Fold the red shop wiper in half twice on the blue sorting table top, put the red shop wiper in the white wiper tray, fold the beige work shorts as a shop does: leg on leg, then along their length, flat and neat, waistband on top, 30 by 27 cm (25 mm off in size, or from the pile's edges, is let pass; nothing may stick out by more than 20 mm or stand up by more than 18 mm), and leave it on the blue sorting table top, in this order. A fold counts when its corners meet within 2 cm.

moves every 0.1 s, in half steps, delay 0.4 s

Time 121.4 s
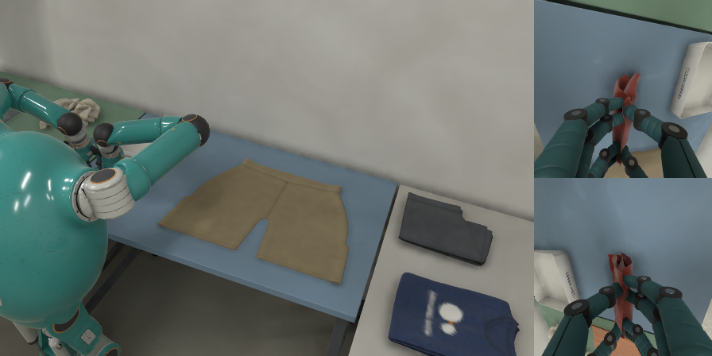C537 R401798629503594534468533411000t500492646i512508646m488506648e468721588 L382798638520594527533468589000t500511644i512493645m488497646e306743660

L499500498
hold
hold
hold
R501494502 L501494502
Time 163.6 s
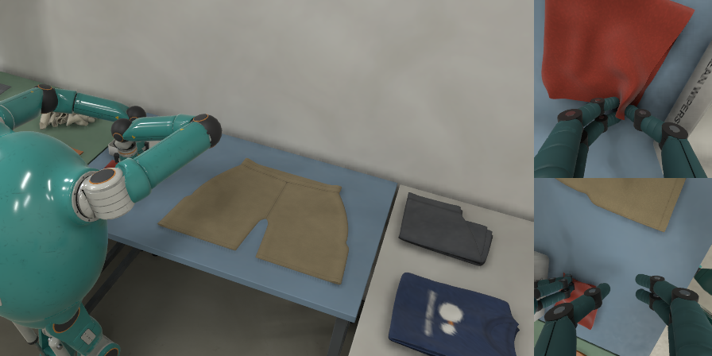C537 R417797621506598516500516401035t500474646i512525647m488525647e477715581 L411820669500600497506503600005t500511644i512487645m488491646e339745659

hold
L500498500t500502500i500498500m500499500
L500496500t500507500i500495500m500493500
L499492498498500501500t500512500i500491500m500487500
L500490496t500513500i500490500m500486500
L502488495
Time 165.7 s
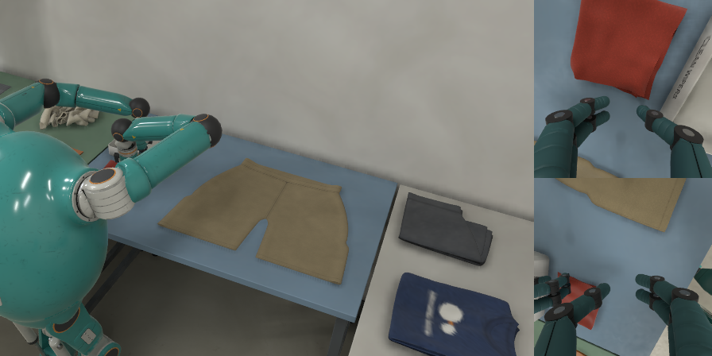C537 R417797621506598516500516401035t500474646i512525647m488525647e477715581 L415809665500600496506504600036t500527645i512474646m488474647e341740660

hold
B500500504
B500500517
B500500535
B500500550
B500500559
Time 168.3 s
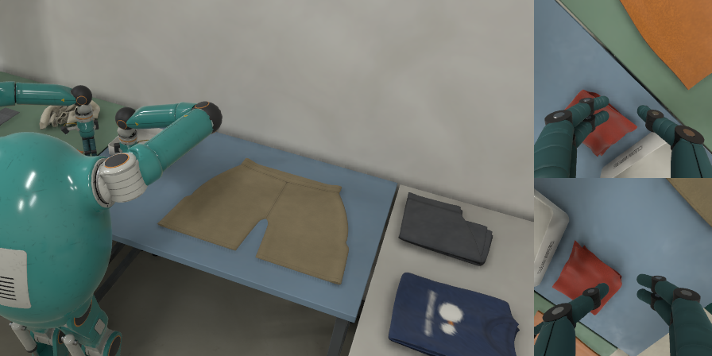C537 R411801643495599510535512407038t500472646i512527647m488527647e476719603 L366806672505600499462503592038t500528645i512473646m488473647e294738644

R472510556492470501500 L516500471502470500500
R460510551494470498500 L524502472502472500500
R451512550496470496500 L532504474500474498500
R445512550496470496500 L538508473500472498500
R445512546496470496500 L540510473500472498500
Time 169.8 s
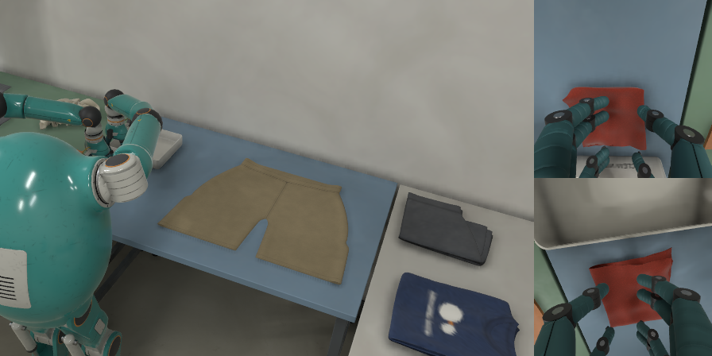C537 R391813675500600491592497460038t500472646i512527647m488527647e429737619 L382813655506600506408503540038t500528645i512473646m488473647e304747644

hold
hold
R500506500 L500508500
R500512502 L498514498
R500516502 L498516498498500500500
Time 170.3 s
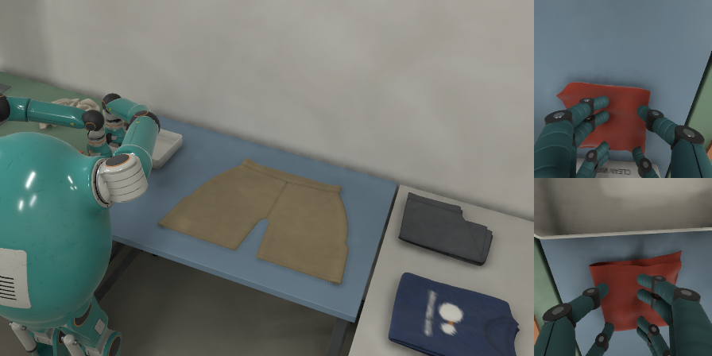C537 R390816674500600491594497465038t500472646i512527647m488527647e428739618 L383816656506600507406503535038t500528645i512473646m488473647e305748644

R500514502 L500514500
hold
hold
R500500500
L500500500
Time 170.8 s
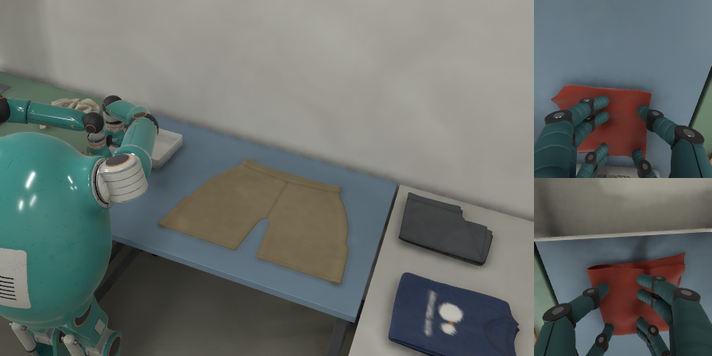C537 R390819674500600490594497465038t500472646i512527647m488527647e426741618 L382819656506600507406503535038t500528645i512473646m488473647e306750644

hold
R500504500 L500504500
R500506500 L500506500
R500508500 L500506500
R500506500 L502506500
R500506498 L502506500
R500508498 L500508500
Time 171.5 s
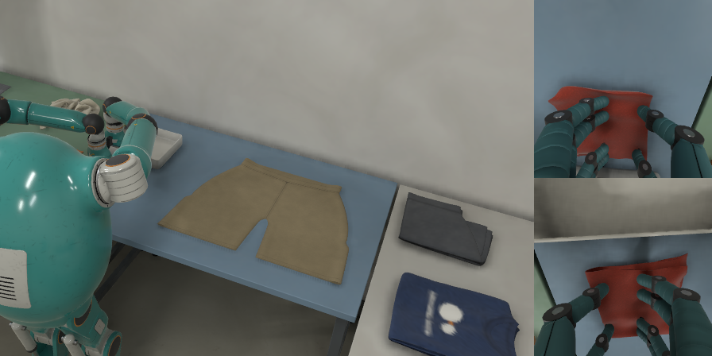C537 R390820674500600490594497465038t500472646i512527647m488527647e426741618 L382820656506600507406503535038t500528645i512473646m488473647e306750644

R500508500 Lt500500501
L500506500500500498500
R500508500500500500500 Li500499501
Lt500499501
hold
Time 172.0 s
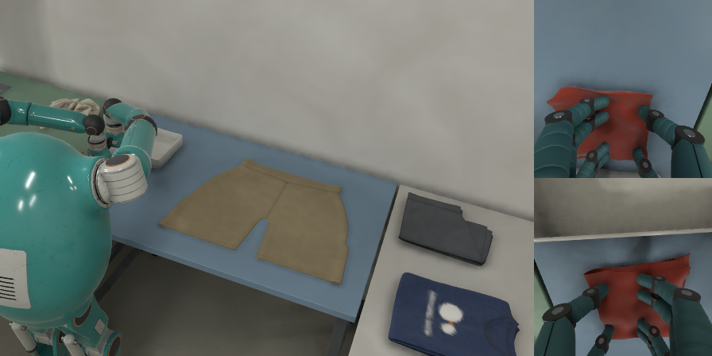C537 R390821674500600491594497465038t500472645i512527646m488527647e426742618 L383820656506600507406503535038t500528645i512473646m488473647e306750644

hold
R500506500t500503500i500496500m500496500 Lt500495500i500504500m500505500
Rt500504500m500495500 L500506500t500494500i500505500
Rm500495500 Li500505500m500505500
R502504500t500504500i500496500m500495500 L500504500t500494500i500505500m500505500
Rt500504500i500496500m500495500 Lt500495500i500505500m500505500
Rt500504500m500495500 Lt500494500i500505500m500505500
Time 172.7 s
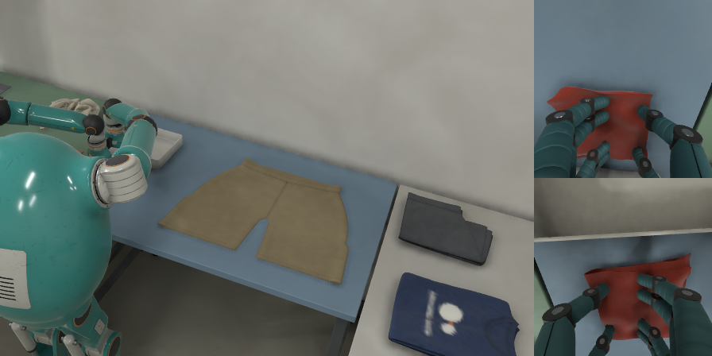C537 R390821674500600491594497465035t500474645i512526646m488524647e426742618 L383820656506600507406503535033t500526646i512475647m488476647e306750644

R500504500t500504501i500496501m500495500 Lt500494500i500505500m500506500
Rt500504501i500496501m500495500 L498506500t500494500i500505500m500506500
Rt500504500i500496500m500495500 Lt500494500i500506500m500506500
Rt500506500i500495500m500495500 Lt500494500i500506500m500506500
Rt500506500i500494500m500495500 Lt500494500i500506500m500506500
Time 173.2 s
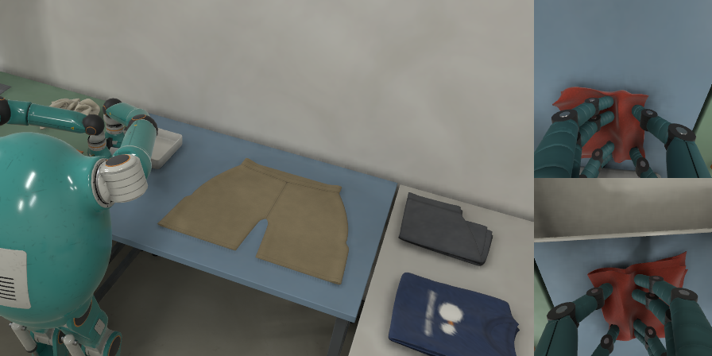C537 R390821674500600491594497465026t500478645i512523646m488518647e426742618 L383820656506600507406504535021t500519646i512480647m488482647e306751644

Rm500494500 Lt500498499i500506499m500507499
R500508500t500506500i500495500m500494500 Li500507499m500507499
Rt500506500i500494500m500494500 Li500507499m500508499
Rt500502500m500494500 Lm500507499
R502506500t500500499i500494500m500493499 Lt500498499i500506499m500508499
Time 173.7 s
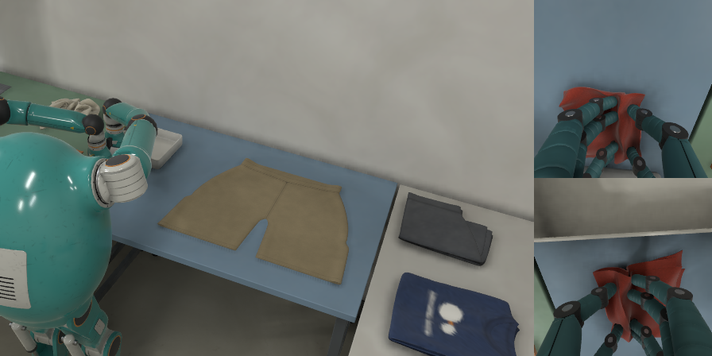C537 R390820674500600491594497465014t500484646i512518647m488512647e426742618 L383820656507600507406504535011t500514647i512485647m488487648e305750644

Ri500493499m500492499 Li500506499m500502498
Ri500493499 Lt500498499i500506499
Ri500493500m500494499 Li500506499
R498506500 Lt500496499i500503499m500504499
Rt500504499i500497499m500496498 Lt500491497i500506497m500508498
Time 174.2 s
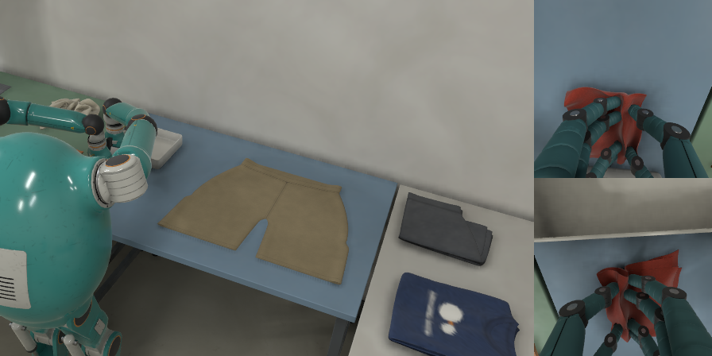C537 R390820674500600491594497465007t500486646i512513647m488507648e426742618 L383820656507599507406504535009t500516646i512490647m488492648e305751644

Rt500509497i500494497m500492496 Lt500486494i500509495m500511496
R498506500t500514494i500490495m500488494 Lt500486494i500510496m500511496
Rt500515494i500489495m500487494 Li500509496
Rm500488494
L498508498
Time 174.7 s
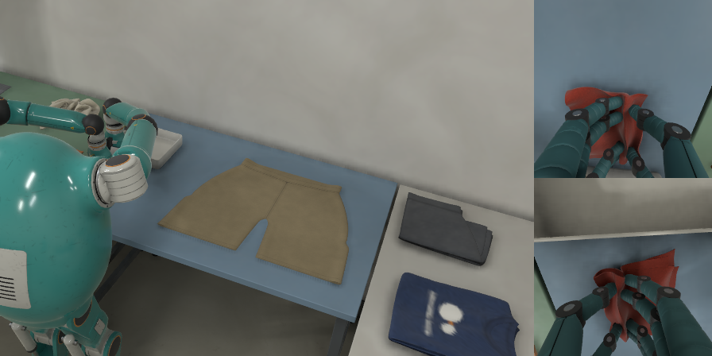C537 R390820674500600491594497465005t500484646i512510648m488503648e426741618 L383820656507600507406504535005t500515646i512492646m488494646e305751644

R500506500 Lm500509496
hold
hold
hold
R500508500
L498510500
hold
L498508498
hold
R500506500
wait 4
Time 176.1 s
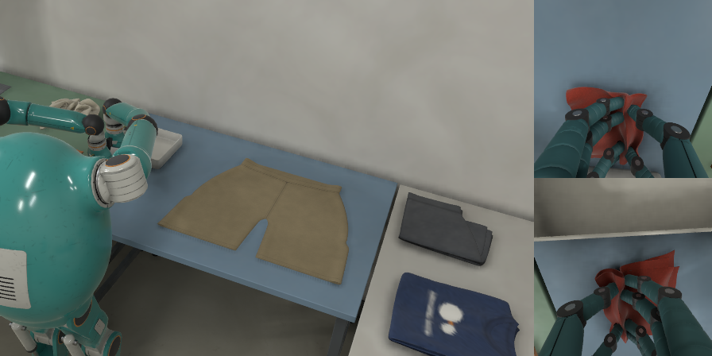C537 R390820674500600491594497465003t500486645i512509647m488503647e426741618 L383820656507599507406504535003t500515645i512494645m488495646e306751644

L498506498
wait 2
R500500500 L498502500
R500494500 L498496500498500502500
R502486500500500502500 L500488498
R504476500 L502480498500500502500
R504470498 L504472498t500488495
R506466498500500502500 L504470498500500504500
R508466497 L506470498
R512466495500500502500 L512468495
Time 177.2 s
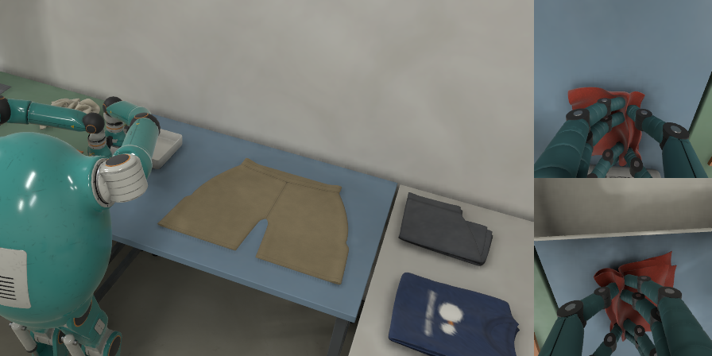C537 R390817674499600491594498465002t500487645i512509647m488502647e429739618 L383817656506600507406503535001t500513645i512495645m488496646e306749644

R514466493 L514466493500500502500
R516466493 L518466493
R518468493500500502500 L517468491500500502500
R517468491 L515468491
R517468491 L515466491500502500500
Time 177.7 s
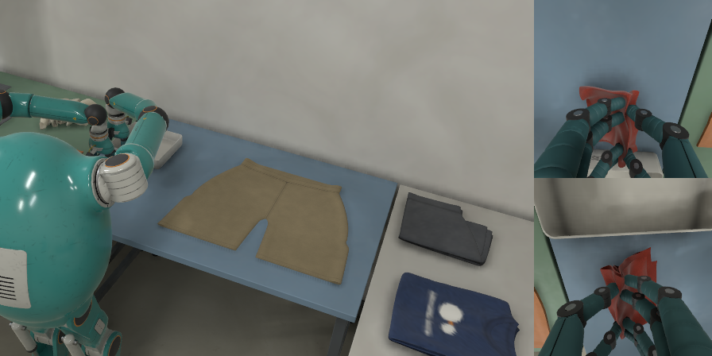C537 R393807673498600492594499465002t500487645i512509647m488502647e436733619 L385807655504600508406501535000t500513645i512495645m488496646e309744645

R515468491498502500500 L515468491500504500500
R515470489498504500500 L515470491
R515470489 L513472491498502500500
R513474491500502500500 L511474491
R511478491500502500500 L510478493500502500500
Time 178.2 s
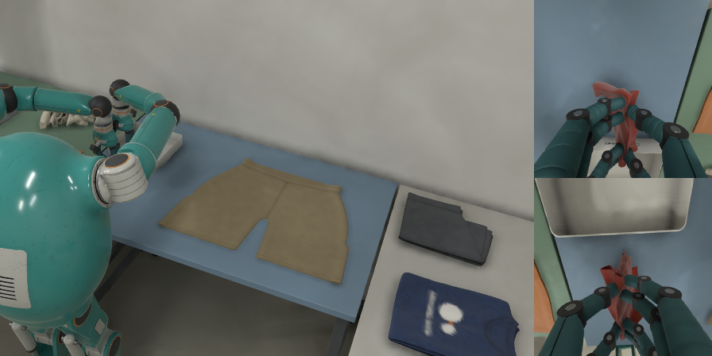C537 R397798671497600492594500465002t500487645i512509647m488502647e444726618 L390798653503600508407500536000t500513645i512495645m488496646e313739646

R510486493 L508484493
R506490496498502500500 L506490496500502500500
R504496498 L504496498
hold
hold
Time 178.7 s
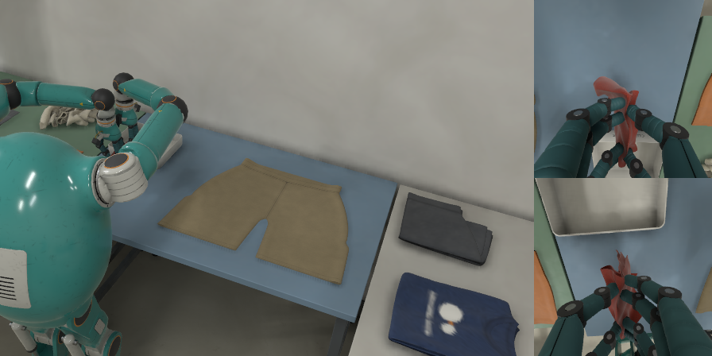C537 R401791668497600492593500463002t500487645i512509647m488502647e450722616 L393791650503600508407500538000t500513645i512495645m488496646e316736647

hold
hold
hold
R500500500
hold
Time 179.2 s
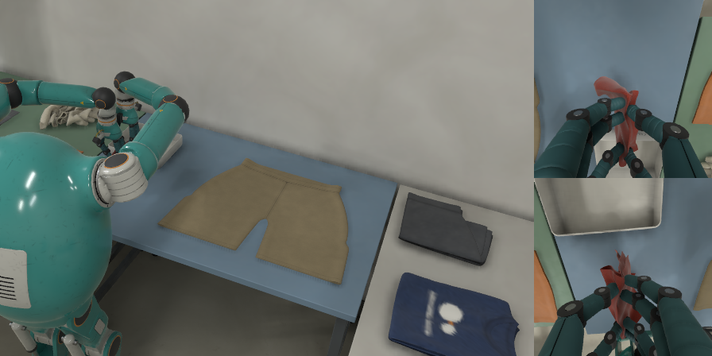C537 R401790668497600492593500462002t500487645i512509647m488502647e450722616 L394790650503600508408500538000t500513645i512495645m488496646e317736647

hold
R502498500500502500500 L498498500500502500500
R502496498500504500500 L498496500500504500500
R504494496500508500500 L500492498500506500500
R506492496500510502500 L500490496500510500500
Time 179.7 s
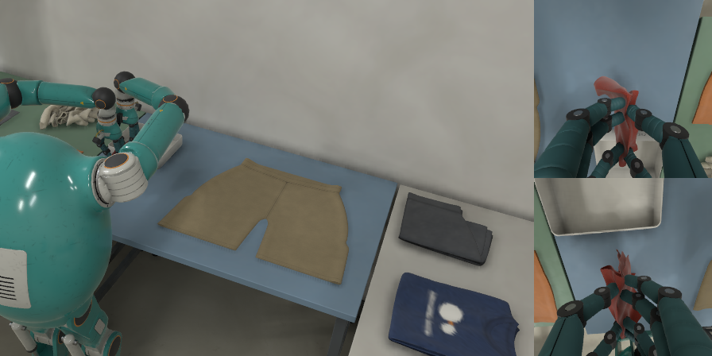C537 R401790668497600492593500462002t500487645i512509647m488502647e450722616 L394791650503600508408500538000t500513645i512495645m488496646e317736647

R506488494500512502500 L500488496500512500500
R505486492500514500500 L500488496500512500500
R507486489500516500500 L500486494500516500500
R509486487500518500500 L500484494500518500500
R511484485500520500500 L500484494500520500500
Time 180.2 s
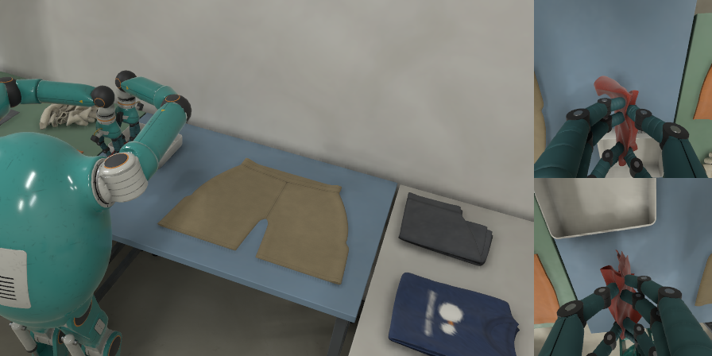C537 R402788667495600492589500455002t500487645i512509647m488502647e453720615 L393788650504600507411500545000t500513645i512495645m488496646e316734647

R511486481500522500500 L499486492500522500500
R513490479500524500500 L499488490500522500500
R514492477500524500500 L499492488500524500500
R514494475498524500500 L501494488500526500500
R514494473498526500500 L503494486500526500500
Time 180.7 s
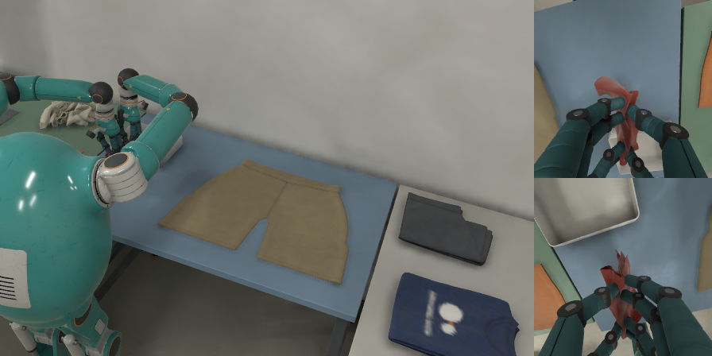C537 R405784663494600493580500440002t500487645i512509647m488502647e458717613 L393784648505600507420500560000t500513645i512495645m488496646e316732647

R514494469500526500500 L503494484500524500500
R514496467500526500500 L505496482500524500500
R516496465500526500500 L505496480500526500500
R513496463500524502500 L505496480498526500500
R511498463498524502500 L505496480498524500500
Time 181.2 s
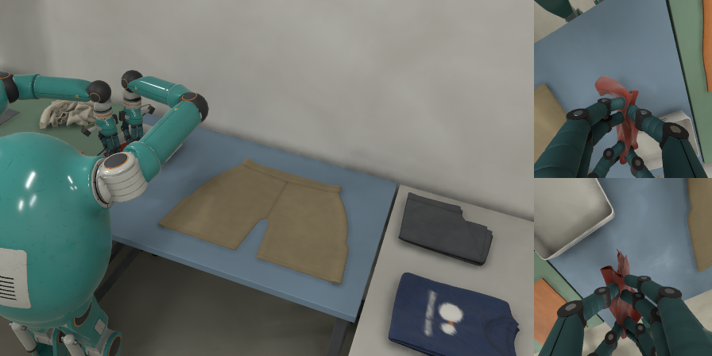C537 R409782656493600495563500423002t500487645i512509647m488502647e467714608 L394782644507600506437500577000t500513645i512495645m488496646e316731647

R511498463498526500500 L505498480500524500500m500509496
R512498465500526500500 L505498482500526500500
R510498465500524500500 L505498484500526500500
R508500467498524500500e519484481 L505498484500526500500
R508500469498524500500 L505500484500526500500
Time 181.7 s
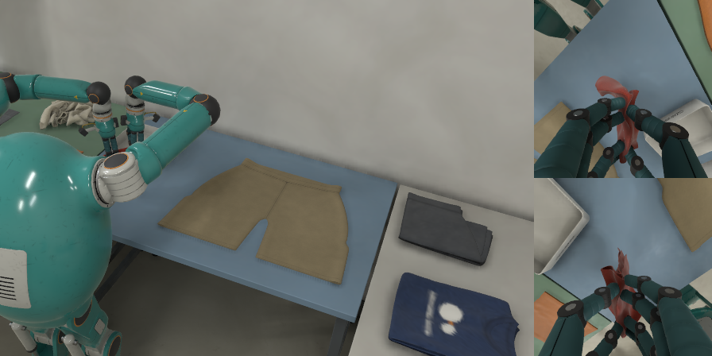C537 R413781645492600497540501408002t500487645i512509647m488502647e475711602 L395781638508600503459500591000t500513645i512495645m488496646e317731647

R506498470500526500500 L503500486500524500500
R504500470500526500500 L503500488500524500500
R506500471500524500500 L503500488500526500500
R504500472498524500500 L503500488500526500500
R502500472498526500500 L503500490500524500500
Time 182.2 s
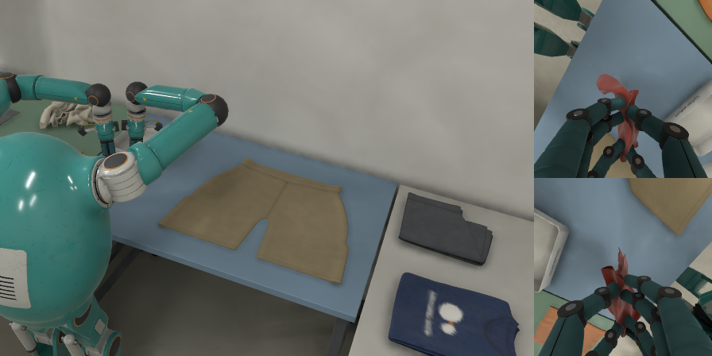C537 R415781637491600499519500402002t500487645i512509647m488502647e481708597 L396781634508600502480500598000t500513645i512495645m488496646e318731647

R502500472500526500500 L503500490500524500500
R502500472500524500500 L503500490500524500500
R502500472500522500500 L503500490498524500500
R500500476500522500500 L501500492498522500500
R499500480500520500500 L501500492500520500500
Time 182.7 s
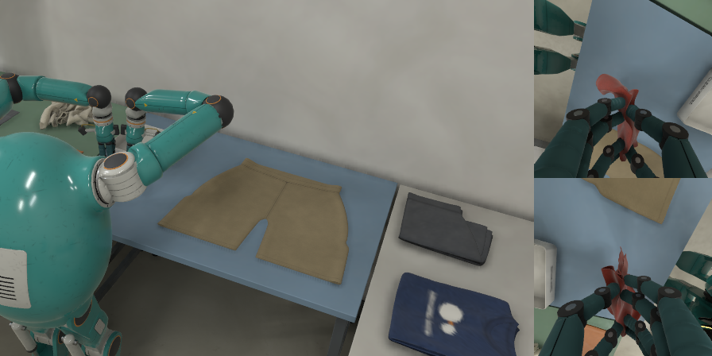C537 R416781629491600500495500400002t500487645i512509647m488502647e484706593 L397781631508600500505500600000t500512645i512495645m488496646e320731647

R499500482500518500500 L502500494500518500500
R499500484500516500500 L502500496500514500500
R499500486500512500500 L502500496500512500500
R499500488500510500500 L502500496500512500500
R499500490498508500500 L500500498500508500500
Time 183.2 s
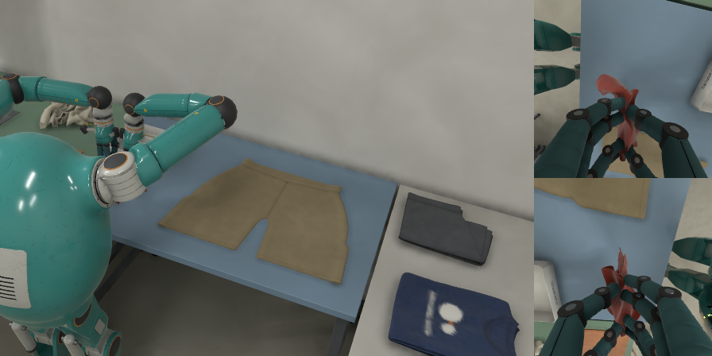C537 R416781622491600502475500403001t500487645i512509647m488502647e486705590 L398781628508600498525500597000t500512645i512495645m488496646e321731647

R499500492498506500500 L500500498500506500500
R500500496500504500500
hold
hold
hold
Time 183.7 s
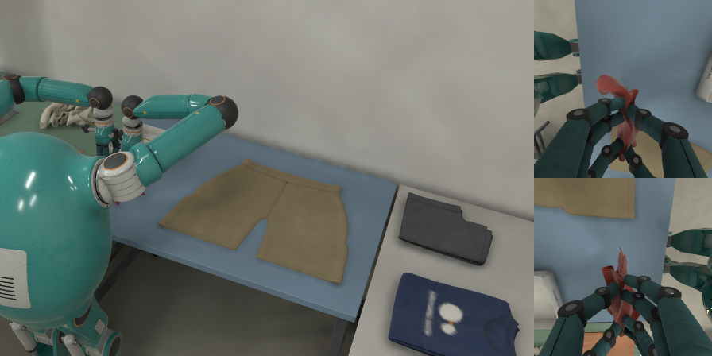C537 R415781619492600503466500406001t500487645i512509647m488502647e487704589 L398781627508600497534500594000t500512645i512495645m488496646e321731647

hold
hold
hold
R500502502500498504500 L500500502500498502500
R500504504500496506500 L502498502500496506500
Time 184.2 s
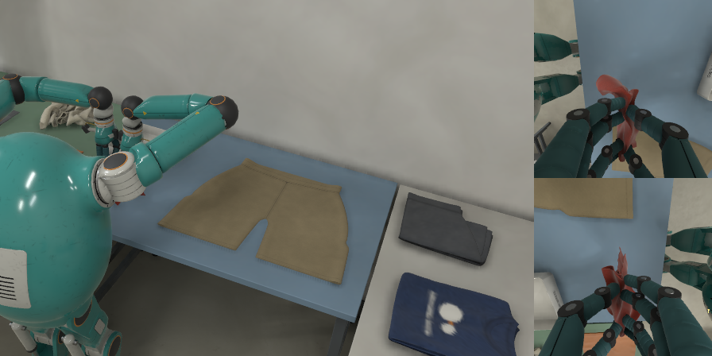C537 R415781619492600503466500406001t500487645i512509647m488502647e487704589 L398781627508600497534500594000t500512645i512495645m488496646e321731647

R500504506501494510500 L504498502501494510500
R501504510503492512500 L504498502501492512500
R503506512503490516500 L504498504503490516500
R501508514501488518500 L504496506503488518500
R503510514501486520500 L504496506501486520500
R503510516504484522500 L504496506501486520500e539468489
R503510516504484522500 L506498506504486522500e541454487
